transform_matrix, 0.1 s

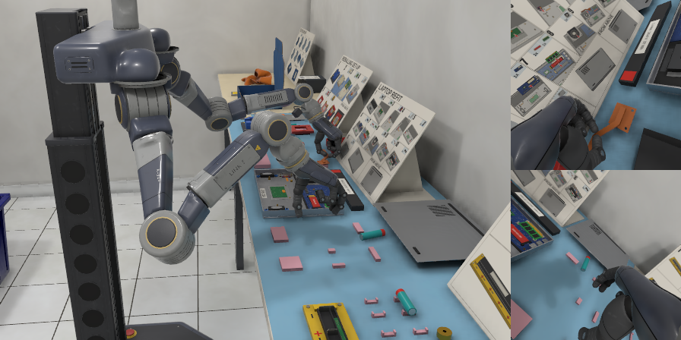R 458 -274 113, 1 0 -100, 98 18 1, 68, tips 15 5 124, 24 89 125, 6 88 125, -10 40 66, -22 39 59. L 631 335 15, -1 -1 -100, -83 56 0, 0, tips 18 -35 107, 19 -54 108, 7 -44 67, -10 -40 59, -21 -40 54. Base. Camera 219 -1321 620, 9 93 -36, 100 -10 0
right matrix: -0.176 0.984 0.007 0.458 0.984 0.176 -0.003 -0.274 -0.004 0.006 -1.000 0.113; gripper: 0.068; thumb: 0.015 0.005 0.124; index: 0.024 0.089 0.125; middle: 0.006 0.088 0.125; ring: -0.010 0.040 0.066; little: -0.022 0.039 0.059
left matrix: -0.563 -0.826 -0.005 0.631 -0.826 0.563 -0.005 0.335 0.007 0.002 -1.000 0.015; gripper: 0.000; thumb: 0.018 -0.035 0.107; index: 0.019 -0.054 0.108; middle: 0.007 -0.044 0.067; ring: -0.010 -0.040 0.059; little: -0.021 -0.040 0.054
base: 0.000 0.000 0.000

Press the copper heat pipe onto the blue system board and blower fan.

right matrix: -0.176 0.984 0.007 0.458 0.984 0.176 -0.002 -0.274 -0.004 0.007 -1.000 0.113; gripper: 0.069; middle: 0.006 0.089 0.125; ring: -0.010 0.041 0.066; little: -0.021 0.039 0.059
left matrix: -0.563 -0.827 -0.004 0.631 -0.827 0.563 -0.005 0.335 0.007 0.000 -1.000 0.037; gripper: 0.001; thumb: 0.018 -0.039 0.105; index: 0.020 -0.050 0.106; middle: 0.007 -0.044 0.065; little: -0.021 -0.041 0.052
